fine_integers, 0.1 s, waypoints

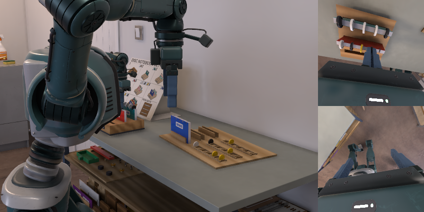R 290 -200 338, 0 0 -100, 0 -100 0, 110. L 145 665 114, -1 0 -100, 50 -86 0, 3. Base. Camera 203 -1163 546, 6 97 -23, 100 -6 0
28976,-20015,33842,-31396,18,-16,11000,14529,66500,11376,-30290,-8202,89,347,0,0,0

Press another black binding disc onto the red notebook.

28978,-20015,33841,-31401,15,-15,11000,14585,66482,10046,-30268,-8162,88,46,1,12,0
